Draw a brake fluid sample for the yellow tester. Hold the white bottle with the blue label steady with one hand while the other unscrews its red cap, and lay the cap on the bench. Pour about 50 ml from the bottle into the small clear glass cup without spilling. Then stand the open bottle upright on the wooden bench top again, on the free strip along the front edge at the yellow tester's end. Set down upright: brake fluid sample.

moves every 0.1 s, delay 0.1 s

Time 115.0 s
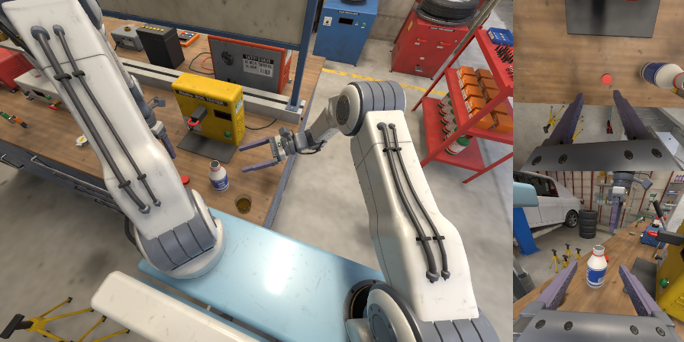C557 R485640353405526486485500599080e548562321 L418643358500600500597500476056e440521320

hold
R500499500
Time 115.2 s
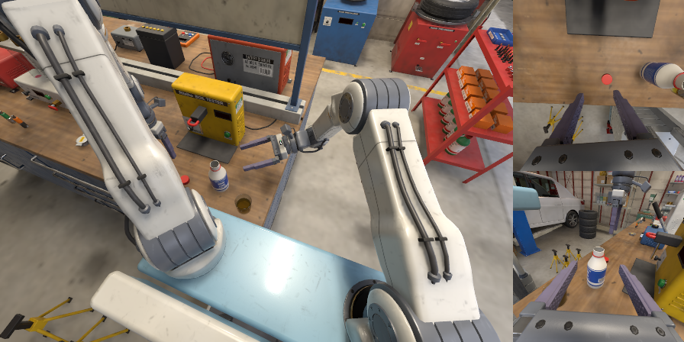C557 R485640353405526485485500599080e548562321 L418643358500600500597500476056e440520320

hold
hold
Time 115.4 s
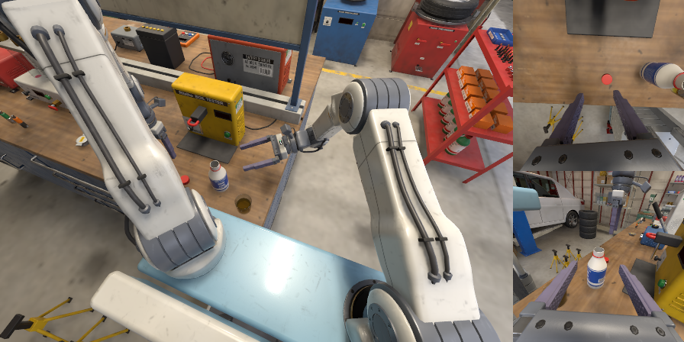C557 R485640353405526485485500599080e548562321 L418643358500600500597500476056e440520320

hold
hold
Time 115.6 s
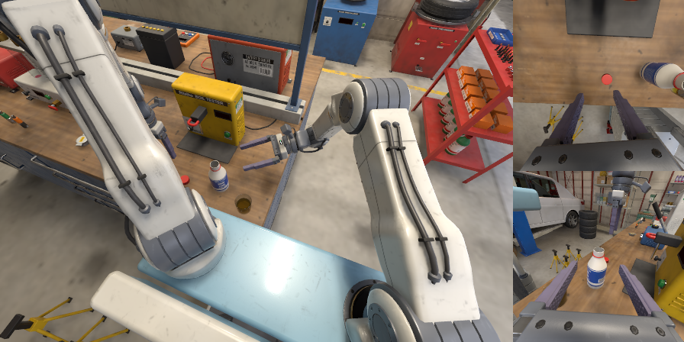C557 R485640353405526485485500599080e548562321 L418643358500600500597500476056e440520320

hold
hold
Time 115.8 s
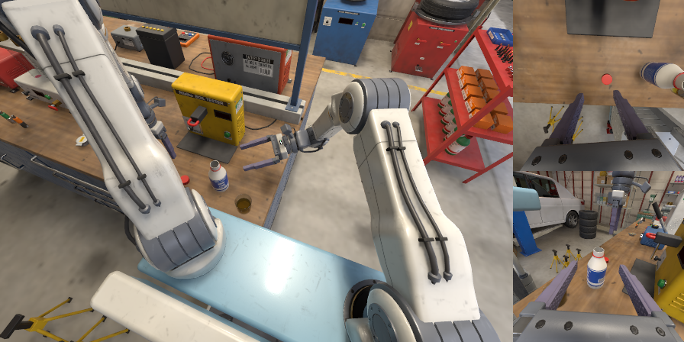C557 R485640353405526485485500599080e548562321 L418643358500600500597500476056e440520320

hold
hold
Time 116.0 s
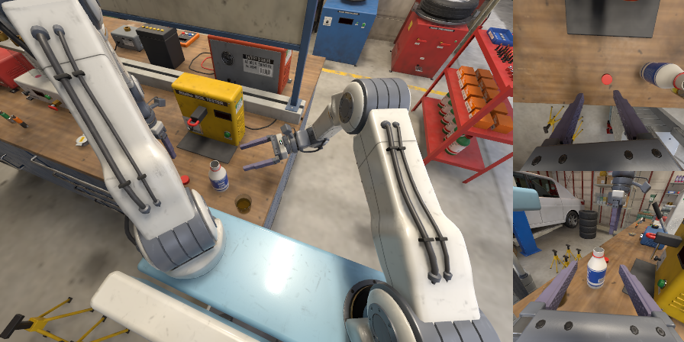C557 R485640353405526485485500599080e548562321 L418643358500600500597500476056e440520320

hold
hold
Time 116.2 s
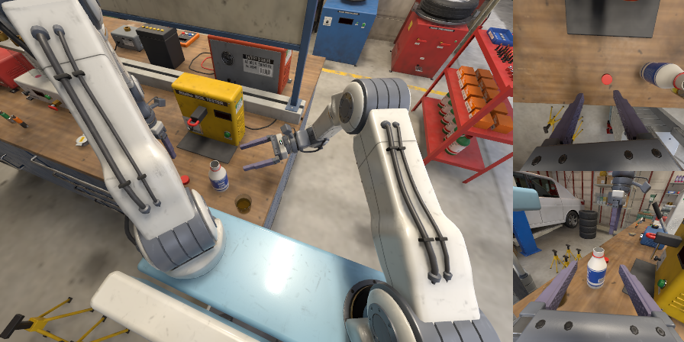C557 R485640353405526485485500599080e548562321 L418643358500600500597500476056e440520320

hold
hold
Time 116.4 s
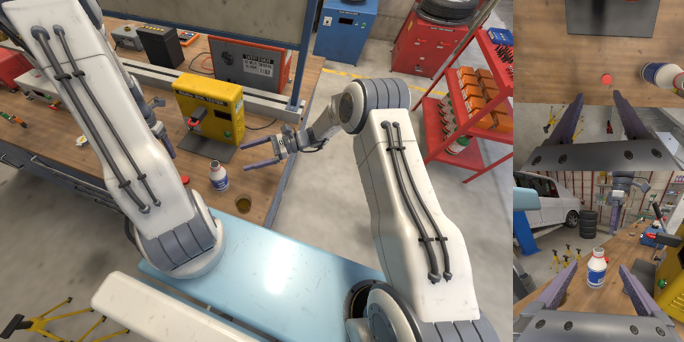C557 R485640353405526485485500599080e548562321 L418643358500600500597500476056e440520320

hold
hold
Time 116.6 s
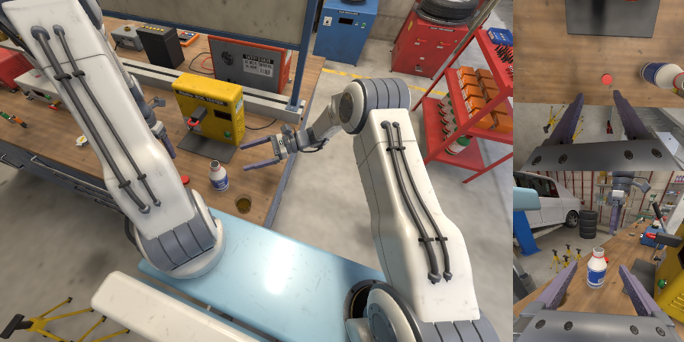C557 R485640353405526485485500599080e548562321 L418643358500600500597500476056e440520320

done
